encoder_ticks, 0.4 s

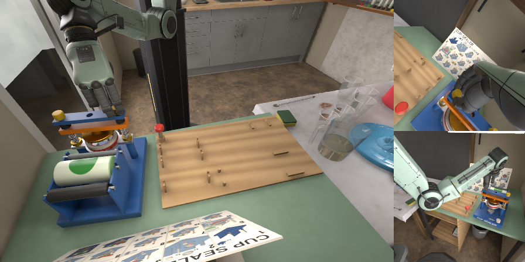R joints 67 16 101 28 -92 -44, 386 -447 1032, 0 1 -100, 96 -27 -1, 17, tips 18 38 148, 31 75 149, 8 73 149, -13 49 74. Torso joints 807. Camera 851 -519 1328, -57 44 -69, 62 79 -1
2811,2231,3195,2366,1004,1550,17,18,38,148,31,75,149,8,73,149,-13,49,74,807

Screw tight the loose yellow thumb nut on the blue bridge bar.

2727,2162,3293,2115,1104,1949,2,21,49,145,30,70,148,8,68,147,-13,50,71,807
